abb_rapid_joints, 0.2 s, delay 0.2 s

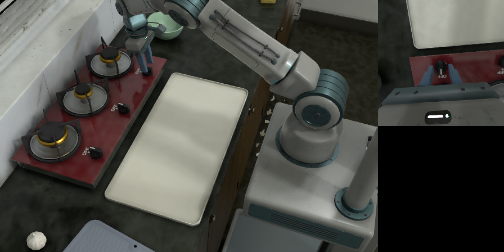R joints 2 59 -32 74 26 64 -37, 615 -210 103, -17 -1 -98, -2 100 0, 37. Torso joints 594. Camera 100 828 1067, 22 -64 -74, -94 -34 1
MoveAbsJ [1.6,59.1,-31.8,73.9,25.7,63.9,-36.5], vmax, fine, tool0;
g_MoveTo 37.2;
Set_torso [594.5];

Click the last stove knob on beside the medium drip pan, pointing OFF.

MoveAbsJ [-1.6,48.4,-34.1,81.7,21.8,67.0,-36.3], vmax, fine, tool0;
g_MoveTo 107.6;
